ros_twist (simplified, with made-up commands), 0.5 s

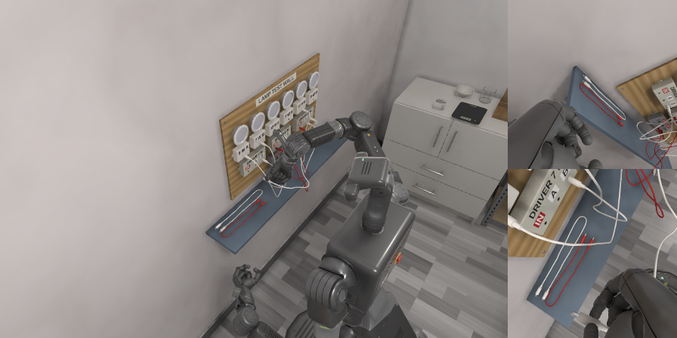R 448 -52 1173, 31 76 -57, 14 -63 -77, 0, tips 18 36 106, 18 56 108, 6 46 62, -10 44 55, -22 42 50. L 314 204 1009, 7 -100 -6, -94 -9 32, 9, tips 18 -30 106, 17 -65 108, 6 -43 74, -10 -40 66, -21 -39 60. Base. Camera -172 703 2149, 49 -54 -68, -77 -64 -5

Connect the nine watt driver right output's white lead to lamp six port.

right_twist: {linear: {x: -0.008, y: -0.011, z: 0.050}, angular: {x: 0.14, y: 0.12, z: -0.26}}
right_gripper: {position: 0.000}
right_thumb: {thumb_x: -0.001, thumb_y: 0.002, thumb_z: -0.001}
right_index: {index_x: -0.001, index_y: -0.002, index_z: -0.001}
right_middle: {middle_x: 0.000, middle_y: 0.000, middle_z: 0.002}
right_ring: {ring_x: 0.001, ring_y: -0.001, ring_z: 0.003}
right_little: {little_x: 0.001, little_y: 0.000, little_z: 0.003}
left_twist: {linear: {x: -0.002, y: 0.001, z: 0.001}, angular: {x: 0.00, y: 0.00, z: 0.00}}
left_gripper: {position: 0.010}
left_thumb: {thumb_x: 0.000, thumb_y: 0.000, thumb_z: 0.000}
left_index: {index_x: 0.000, index_y: 0.000, index_z: 0.000}
left_middle: {middle_x: 0.000, middle_y: 0.000, middle_z: 0.000}
left_ring: {ring_x: 0.000, ring_y: 0.000, ring_z: 0.000}
left_little: {little_x: 0.000, little_y: 0.000, little_z: 0.000}
cmd_vel: {linear: {x: 0.000, y: 0.000}, angular: {z: 0.000}}
